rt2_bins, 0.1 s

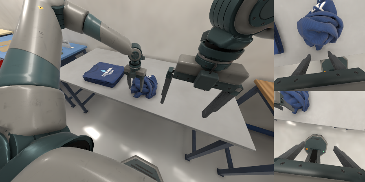R 360 -37 1100, 0 0 -100, 0 -100 0, 128. L 544 235 909, 0 0 -100, 0 -100 0, 75. Base. Head 24 46. Camera 128 34 1367, 63 29 -73, 41 -91 0

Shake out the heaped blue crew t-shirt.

0 128 128 128 128 128 128 0 129 128 119 128 128 128 135 128 128 128 128 128
